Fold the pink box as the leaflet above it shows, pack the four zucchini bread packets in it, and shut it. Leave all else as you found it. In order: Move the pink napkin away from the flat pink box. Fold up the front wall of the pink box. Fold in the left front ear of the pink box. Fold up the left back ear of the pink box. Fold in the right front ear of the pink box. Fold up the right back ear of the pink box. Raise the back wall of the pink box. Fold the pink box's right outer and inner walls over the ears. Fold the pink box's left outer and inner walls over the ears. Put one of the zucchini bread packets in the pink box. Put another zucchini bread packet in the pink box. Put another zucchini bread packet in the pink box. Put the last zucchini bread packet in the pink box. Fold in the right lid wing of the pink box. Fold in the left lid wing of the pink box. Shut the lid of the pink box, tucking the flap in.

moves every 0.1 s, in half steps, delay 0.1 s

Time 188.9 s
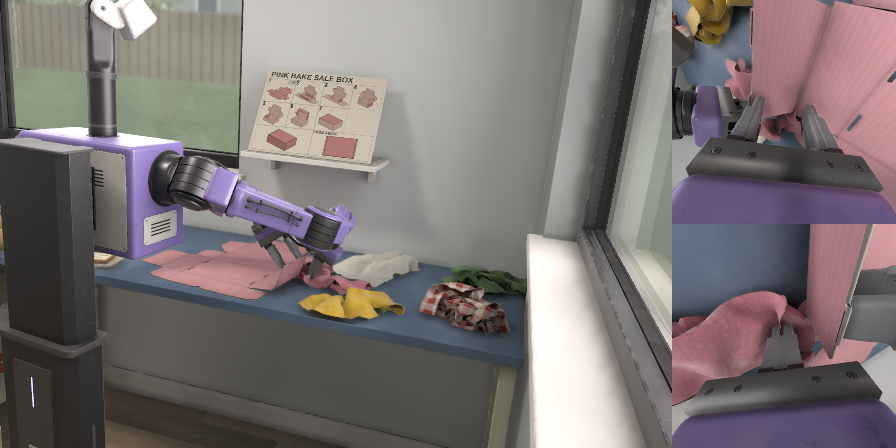C514 R495650677467589531414458530002e496586580 L480638670558580486426559533054e365580673

R462500544500490500500 L466500539500490500500 B499500483
R465500543502490500500 L468500538500490500500 B499500487
R468500538502492500500 L471500534500492500500 B500500491
R474500533500492500500e486510532 L474498529500492500500e473502518
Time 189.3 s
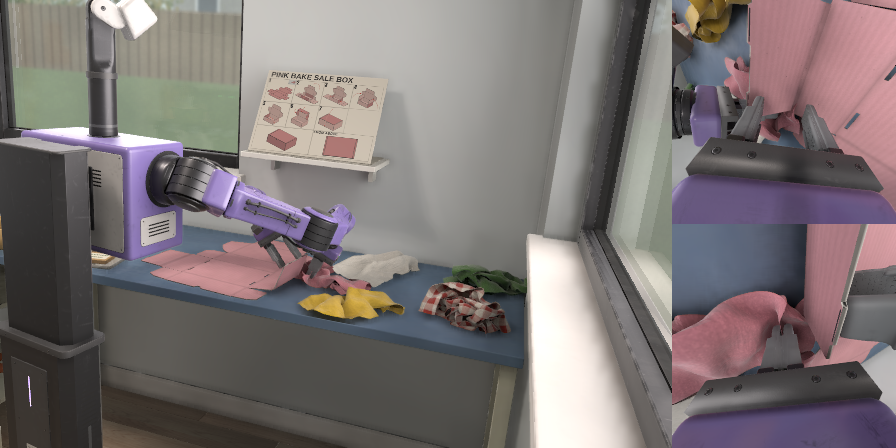C514 R494650679467589531414458529002e494586581 L478638672558580487426559532054e364579678

R476500529500494500500 L477500525500494500500e475504517
R479500526500494500500 L480502522
R483500519 L484500517500496500500
R489498512
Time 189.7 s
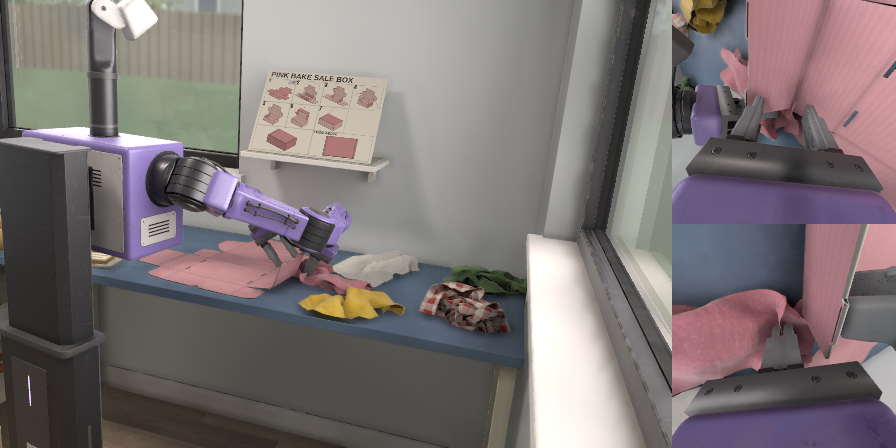C514 R491650683466589529413458526002e493588585 L475638675559580489425559530054e360580680

hold
hold
hold
R500500500
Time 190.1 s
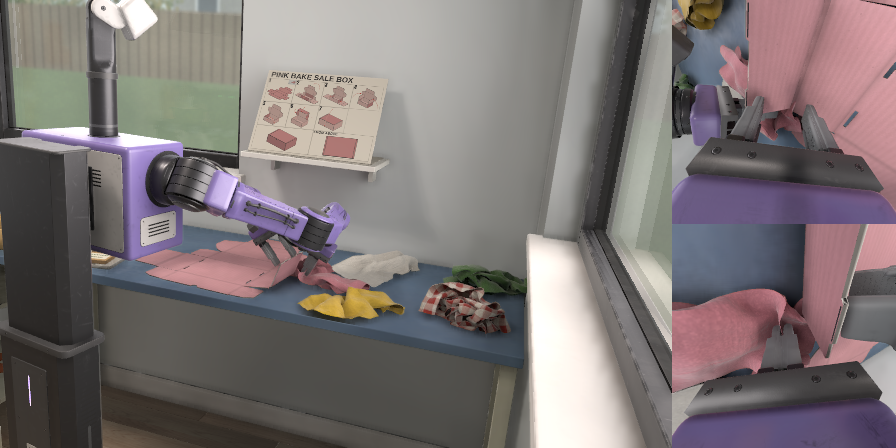C514 R490650684466589529413458526002e492588586 L475638676559580489425559529054e360579681

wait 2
R500500500501500504500 L497494497
R502498499506500510500 L490488491500502500500
R505498497510500517500 L481476485500502502500
R509498496515500522500 L474468481501504502500
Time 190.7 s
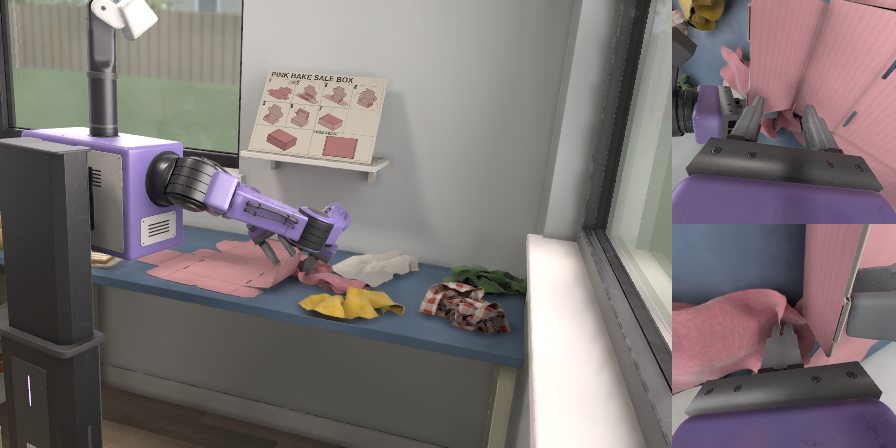C514 R490650683463588531414455525002e492588585 L474636675559580489425559529054e359578682

R511498497516498527500 L471462476501504504500
R511498497518498529500 L473462475501506504500
R511498498514498526500 L488468472502504509500
R507498498512500519500 L505474472503504511500e521482491
